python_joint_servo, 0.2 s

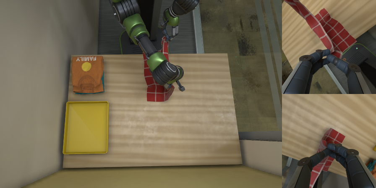R joints -18 28 73 38 -100 90, 591 10 209, 7 -1 -100, 40 -92 4, 0, tips 0 -3 141, 12 4 145, -12 5 145. L joints -27 -19 130 28 -105 67, 338 52 216, 41 -6 -91, -74 -61 -29, 0, tips 0 3 141, 12 -5 145, -12 -2 143. Torso joints 758. Base. Camera 820 -185 1093, -22 5 -97, 16 99 1
right.servo_j([-0.313, 0.482, 1.280, 0.670, -1.738, 1.575])
right.gripper.move(0.000)
right.move_thumb(0.000, -0.003, 0.141)
right.move_index(0.012, 0.004, 0.145)
right.move_middle(-0.012, 0.005, 0.145)
left.servo_j([-0.477, -0.339, 2.267, 0.497, -1.832, 1.166])
left.gripper.move(0.000)
left.move_thumb(0.000, 0.003, 0.141)
left.move_index(0.012, -0.005, 0.145)
left.move_middle(-0.012, -0.002, 0.143)
torso.move(0.758)
base.move(0.000, 0.000, 0.000)

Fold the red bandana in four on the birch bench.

right.servo_j([-0.344, 0.516, 1.189, 0.671, -1.682, 1.569])
right.move_thumb(0.000, 0.010, 0.134)
right.move_index(0.012, -0.009, 0.138)
right.move_middle(-0.012, -0.009, 0.139)
left.servo_j([-0.395, -0.345, 2.241, 0.513, -1.863, 1.094])
left.move_thumb(0.000, -0.009, 0.134)
left.move_index(0.012, 0.009, 0.138)
left.move_middle(-0.012, 0.008, 0.138)
